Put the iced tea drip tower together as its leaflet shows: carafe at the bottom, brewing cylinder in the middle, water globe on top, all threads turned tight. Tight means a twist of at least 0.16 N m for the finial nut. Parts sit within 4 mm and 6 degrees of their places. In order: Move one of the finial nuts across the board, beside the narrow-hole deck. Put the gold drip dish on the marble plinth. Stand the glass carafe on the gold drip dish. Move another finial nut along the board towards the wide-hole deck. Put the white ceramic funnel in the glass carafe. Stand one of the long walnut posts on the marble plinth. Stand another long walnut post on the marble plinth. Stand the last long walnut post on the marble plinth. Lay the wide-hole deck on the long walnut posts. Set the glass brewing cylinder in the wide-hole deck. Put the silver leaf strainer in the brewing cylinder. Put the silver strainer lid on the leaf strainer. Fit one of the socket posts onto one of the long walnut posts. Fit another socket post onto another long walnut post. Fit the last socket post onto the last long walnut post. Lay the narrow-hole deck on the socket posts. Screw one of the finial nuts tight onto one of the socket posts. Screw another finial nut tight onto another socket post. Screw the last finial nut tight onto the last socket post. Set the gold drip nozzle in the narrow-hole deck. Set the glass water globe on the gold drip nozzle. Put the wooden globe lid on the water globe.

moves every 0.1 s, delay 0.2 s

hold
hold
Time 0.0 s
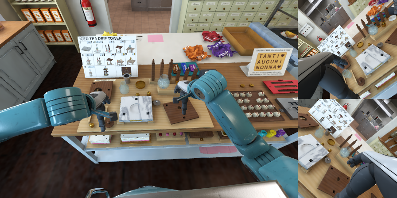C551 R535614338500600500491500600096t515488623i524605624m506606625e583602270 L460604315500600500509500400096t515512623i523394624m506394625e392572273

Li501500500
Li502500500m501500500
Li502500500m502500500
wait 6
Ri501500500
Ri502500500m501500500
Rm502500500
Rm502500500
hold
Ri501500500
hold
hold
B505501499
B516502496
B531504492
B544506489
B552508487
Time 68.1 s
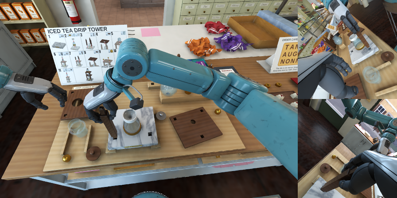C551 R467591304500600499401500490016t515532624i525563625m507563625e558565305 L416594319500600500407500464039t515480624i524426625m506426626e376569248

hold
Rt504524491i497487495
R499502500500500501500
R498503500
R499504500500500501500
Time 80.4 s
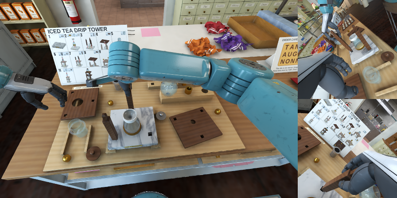C551 R481592334500600500489500599016t515531624i523562625m507562625e556556308 L416595319500600500407500464039t515480624i524426625m506426626e376569248

R500505500
R500504500
R500503500
R500503500
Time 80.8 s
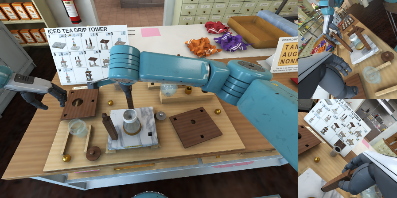C551 R481594334500600500489500599016t515531624i523562625m507562625e556557307 L416595319500600500407500464039t515480624i524426625m506426626e376569248

R500503500
R500504500
R500505500
R500505500
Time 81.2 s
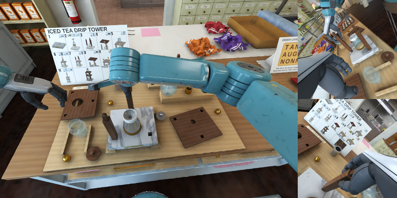C551 R481595334500600500489500599016t515531624i523562625m507562625e557558307 L416595319500600500407500464039t515480624i524426625m506426626e376569248

R500505500
R500505500
R500505500
R500505500
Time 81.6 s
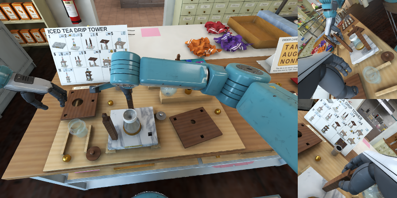C551 R481597334500600500489500599016t515531624i523562625m507562625e557559307 L416595319500600500407500464039t515480624i524426625m506426626e376569248

R500504500
R500503500
R500503500
hold
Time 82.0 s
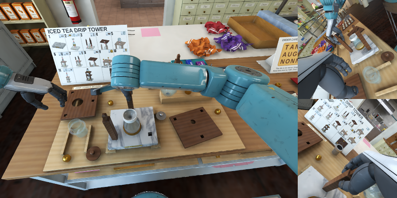C551 R481599334500600500489500599016t515531624i523562625m507562625e557560307 L416595319500600500407500464039t515480624i524426625m506426626e376569248

R501503500
hold
R500500500
hold
hold
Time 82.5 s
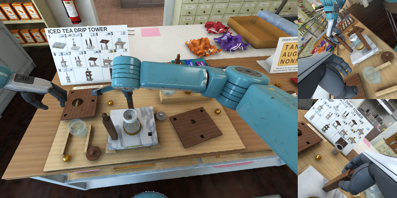C551 R481599334500600500489500599016t515531624i523562625m507562625e557560307 L416595319500600500407500464039t515480624i524426625m506426626e376569249

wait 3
Rt502523491i499489496
Rt501511497i500495499m499495498
Rt500499500i499500500m500500501
Ri499501500m500501500
Rt500499500i500502500m500502500
Rt500499500i500502500m500502499
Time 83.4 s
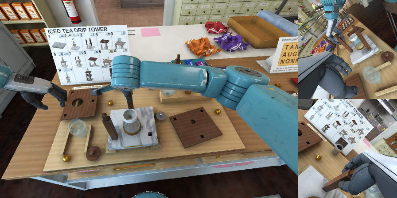C551 R481599334500600500489500599020t515528624i523564625m507563626e557560307 L416595319500600500407500464039t515480624i524426625m506426626e376569248

Rt500497500i500503500m500503500
Rt500492500i500507500m500507500
Rt500494500
hold
hold
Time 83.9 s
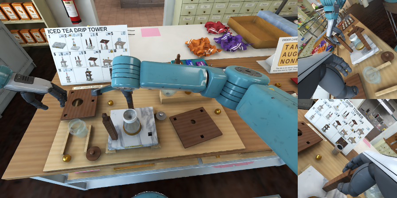C551 R481599334500600500489500599033t515522624i523570625m507570625e557560306 L416594319500600500407500464039t515480624i524426625m506426626e376569248

hold
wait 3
R500495500
R500488500
R500476500
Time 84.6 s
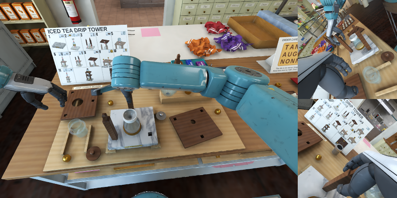C551 R481599334500600500489500599035t515522624i523572625m507571625e557560307 L416595319500600500407500464039t515480624i524426625m506426626e376569248

R500464500
R500459500e498472506
R501460501m500501500e501462507
R505466505t500498500i501502500m500502500e506462505
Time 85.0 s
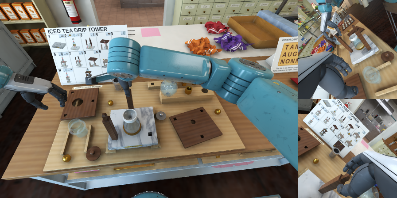C551 R481585334500600500489500599035t515522624i523572625m507571625e556552308 L416595319500600500407500464039t515480624i524426625m506426626e376569248

R510474510e512469503
R518480517e518478501
R525485523i500501500e524488500
R532488531e530494498
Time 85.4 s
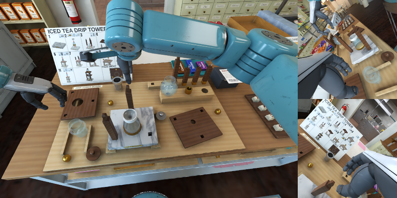C551 R485573338500600500489500599038t515520624i524573626m507573625e560539310 L416594319500600500407500464039t515480624i524426625m506426626e376569248

R539492537e532498497
R543494541e532503496
R546498544e529507495
R546501545e526505494
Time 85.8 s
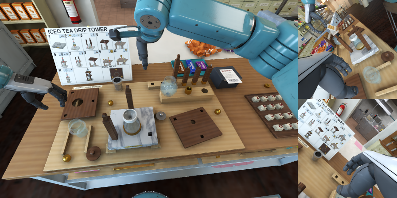C551 R504569356500600500489500599039t515520624i524574626m507573625e573538309 L416595319500600500407500464039t515480624i524426625m506426626e376569248

R547502545
R544504542
R540506537
R534510532
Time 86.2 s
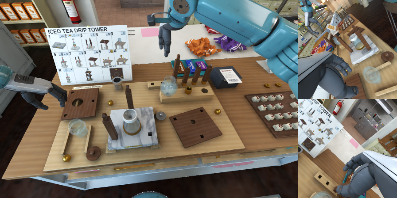C551 R521570372500600499489501599039t515520624i524574626m507573625e582540307 L416595319500600500407500464039t515480624i524426625m506426626e376569248

R529514528
R522518521
R515521514501499500500
R508528508
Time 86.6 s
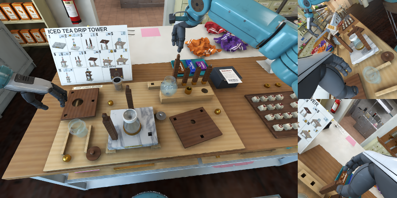C551 R534576384500600499489501599039t515520624i524574626m507573625e584542306 L416595319500600500407500464039t515480624i524426625m506426626e376569248

R503535503
R501534500e503514498
R500526500e502509498
R500515500
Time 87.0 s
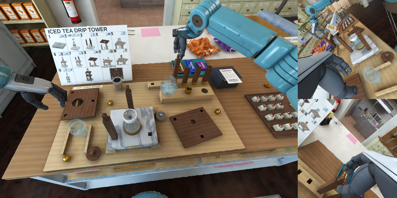C551 R536590386500600500488500599039t515520624i524574626m507573625e585548305 L416595319500600500407500464039t515480624i524426625m506426626e376569248

hold
hold
R500500500
hold
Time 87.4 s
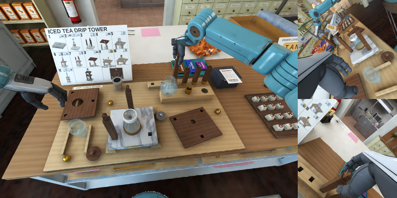C551 R536593386500600500488500599039t515520624i524574626m507573625e585550305 L416595319500600500407500464039t515480624i524426625m506426626e376569248

R500503500500501500500
R500506500
R500510500500501500500
R500513500
R500513500
R500511500i500499500m499499500
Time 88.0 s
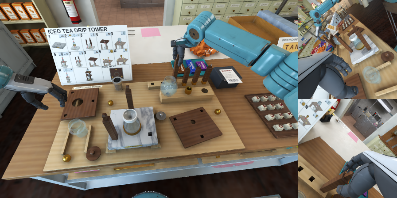C551 R536596386500600500489500599039t515520624i524574626m507573625e584552305 L416595319500600500407500464039t515480624i524426625m506426626e376569248

R500507500t500506500i500493500m499493500
R500504500t500511500i500488500m500488500
R500502500t500511500i500487500m500488500
Rt500510500i500494499m500494499
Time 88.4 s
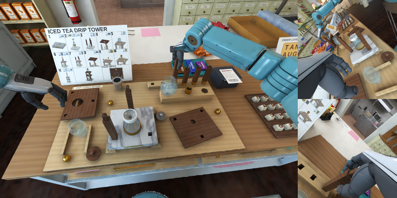C551 R536600386500600500489500599032t515523624i524570626m506569626e584553304 L416595319500600500407500464039t515480624i524426625m506426626e376569248

Rt500499500m500499499
Rt501509497i499495498m500495497
Rt502519493i498490497m499490496
Rt503525491i498488496m499488495
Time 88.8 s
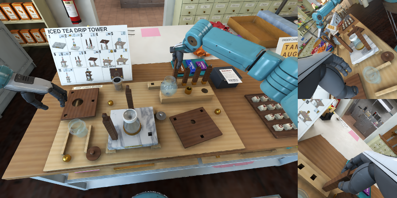C551 R536600386500600500489500599019t515528624i524562625m506562625e584554304 L416595319500600500407500464039t515480624i524426625m506426626e376569248

hold
R500496500t503524491i498487496m500487495
R500490500
R500486500
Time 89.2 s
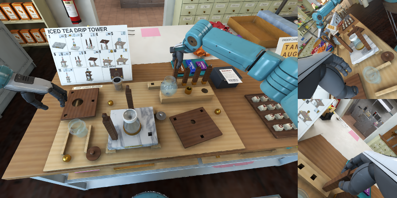C551 R536600386500600500489500599016t515530624i524562625m506561625e584553304 L416595319500600500407500464039t515480624i524426625m506426626e376569248

R500484500
R500479500500498500500
R499471499499495500500
R499464498499492500500
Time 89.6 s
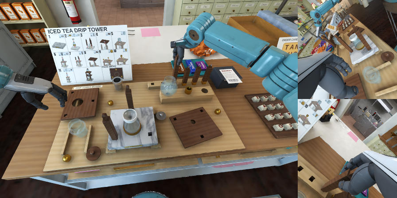C551 R536593386500600500488500599016t515530624i524561625m507561625e585550305 L416595319500600500407500464039t515480624i524426625m506426626e376569248

R499459497500490500500
R498460494500489500500e505480500
R496463491500489500500e504482500
R494466487500489500500e505484499
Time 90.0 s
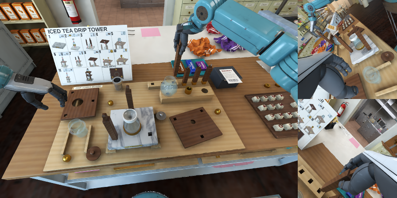C551 R535575384500600500473500596016t515530624i524561625m507561625e586543305 L416595319500600500407500464039t515480624i524426625m506426626e376569248

R493467483500488500500
R491470479500487500500
R489474474499487500500
R487480470499486500500
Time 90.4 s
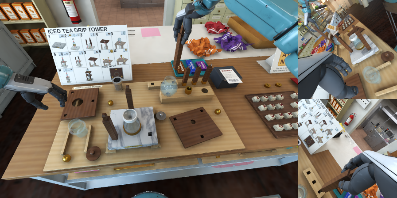C551 R532563378500600501458499591016t515530624i524561625m507561625e589537304 L416595319500600500407500464039t515480624i524426625m506426626e376569248

R486484467500485501500
R485488465500485500500
R484492462499484500500
R481494456499481500500
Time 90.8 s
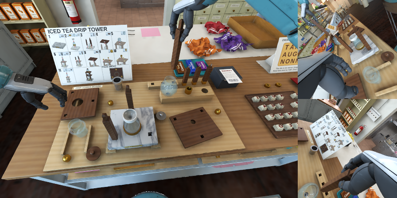C551 R526555364500600501439499580016t515530624i524561625m507561625e593536303 L416594319500600500407500464039t515480624i524426625m506426626e376569248

R477496449499478500500e508501496
R476498445499477500500
R476499445499477500500
R479501451499479500500
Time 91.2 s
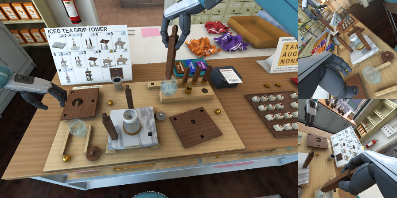C551 R516553340500600501416500554016t515530624i524561625m507561625e596536301 L416594319500600500407500464039t515480624i524426625m506426626e376569248

R482504458499482501500
R484508464499485501500
R485511468499487500500
R487516471499487500500
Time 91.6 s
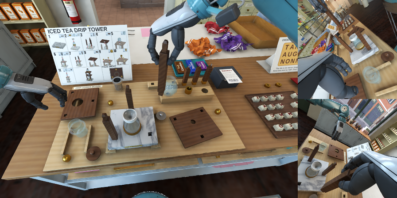C551 R508556322500600501405500531016t515530624i524561625m507561625e595539302 L416594319500600500407500464039t515480624i524426625m506426626e376569248

R489521474499487500500
R490526477499488500500e499513500
R492529481499489500500
R494533486500489500500
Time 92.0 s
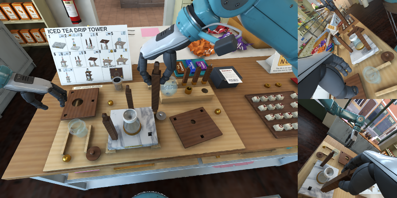C551 R504564313500600500401500515016t515530624i524561625m507561625e593544302 L416594319500600500407500464039t515480624i524426625m506426626e376569248

R495537489500488500500
R497540493500488500500
R498542496499489501500
R499537499499492500500
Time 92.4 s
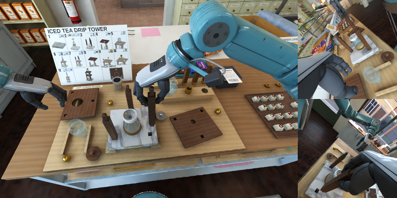C551 R502579308500600500400500498016t515530624i524561625m507561625e593553301 L416594319500600500407500464039t515480624i524426625m506426626e376569248

R500526500500495500500
R500514500
hold
R500501500
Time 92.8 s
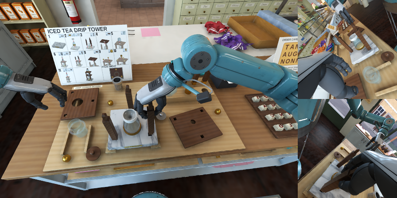C551 R502591307500600499401500489016t515530624i524561625m507561625e593560299 L416594319500600500407500464039t515480624i524426625m506426626e376569248

hold
hold
R500501500
R500502501501500502500
R500504501
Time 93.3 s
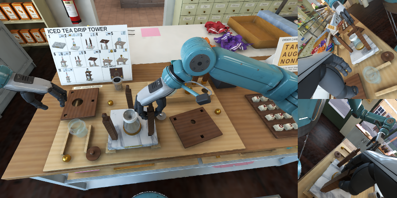C551 R502591307500600499401500489016t515530624i524561625m507561625e593560299 L416594319500600500407500464039t515480624i524426625m506426626e376569248

R500505500
R500505500
R500504500
R500503500
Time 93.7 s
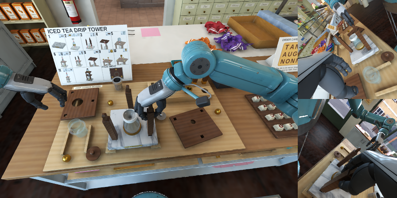C551 R501593307498600500401498489016t515530624i524561625m507561625e594561298 L416594319500600500407500464039t515480624i524426625m506426626e376569248

R500503500
R500503500
R500504500
R500505500
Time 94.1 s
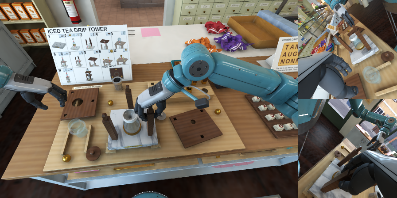C551 R501595307498600500401498489016t515530624i524561625m507561625e594562297 L416594319500600500407500464039t515480624i524426625m506426626e376569248

R500505500
R500505500
R500505500
R500505500
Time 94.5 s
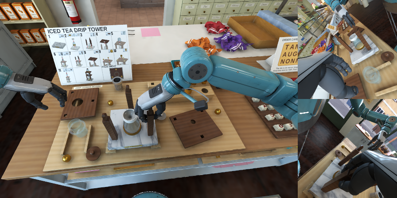C551 R501597307498600500401498489016t515530624i524561625m507561625e594563297 L416594319500600500407500464039t515480624i524426625m506426626e376569248

R500505500
R500504500
R500503500
R500502500
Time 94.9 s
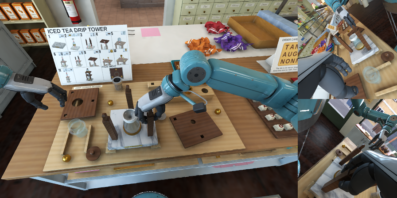C551 R501599307498600500401498489016t515530624i524561625m507561625e594564297 L416594319500600500407500464039t515480624i524426625m506426626e376569248

R500502500
R500503500
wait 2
R500500500
hold
Rt504524491i498488496m498487494
hold
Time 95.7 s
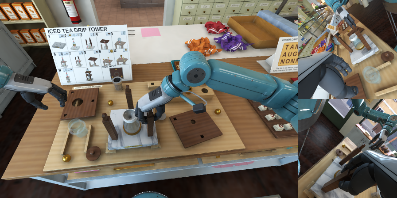C551 R501599307498600500401498489016t515530624i525561625m507561625e594564296 L416594319500600500407500464039t515480624i524426625m506426626e376569248

hold
hold
Rt502514496i498493498m500493497 L501502505t500505501i500495500m501495500
Rt500501500i500499500m500499500 L503505510500501500500t500511501i500489500m501489500
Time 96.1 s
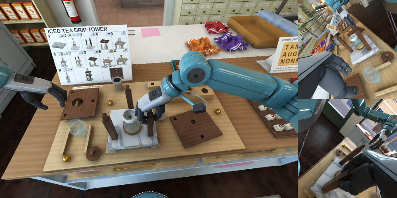C551 R501599307498600500401498489016t515530624i525561625m506561625e594564297 L416594319500600500407500464039t515480624i524426625m506426626e376569248

Rt500499500i500501500m500501500 L505508515500502500500t500515500i500485500m500485500
Rt500499500i500502500m500502500 L506510519500503500500t500517500i500483500m500483500
Rt500499500i500502500m500502500 L507512523500504500500t500513500i500487500m500487500
R500499500t500498500i500503500m500503500 L509514526500505500500
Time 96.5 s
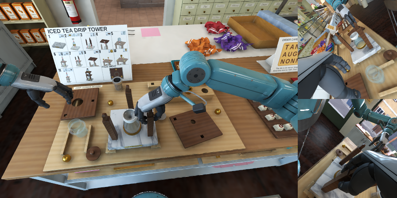C551 R501599307498600500401498489020t515528624i525563626m506563626e594564297 L418597325500600500406500467070t515496625i524410626m506410626e380571254

R500493500t500492500i500508500m500508500 L510517530501505500500
R500484500t500494500 L510519532501506500500
R500472500t500497500i499505500 L509521531501506500500
R500462500 L509521529501506500500
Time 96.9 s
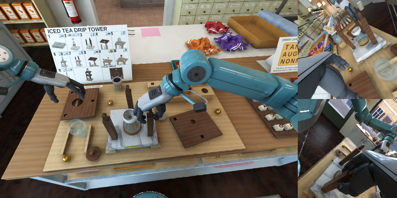C551 R501596307498600500401498489033t515522624i525570626m507570626e594563297 L422605337501600500403501474085t515503625i524403626m507403626e389572267

R500459500 L508522525501505500500
R502461501500501500500 L507523522500505500500
R507469506500502500500 L506522517500504500500
R513479511499503500500 L504520512501503500500
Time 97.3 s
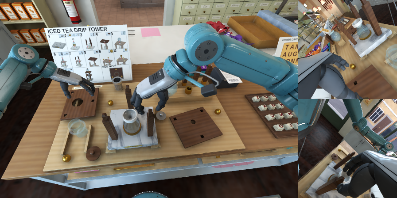C551 R502578308498600501400498490035t515522624i524572626m507572626e593555300 L426615349502600500401502484085t515503625i524403626m507403626e400571278

R520490516499505500500 L502518508
R526499521500506499500 L501516504501501500500
R532509526500507499500 L500514502
R536516530500509499500 L500512501
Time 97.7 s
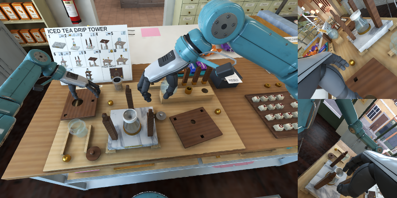C551 R510574314498600500400498497035t515522624i524572626m507572626e598552298 L426622352502600501401502486085t515503625i524403626m507403626e406570283

R536522529500509499500 L500507500
R532525525500508499500e520504484
R525529520500507499500
R519531515500506499500
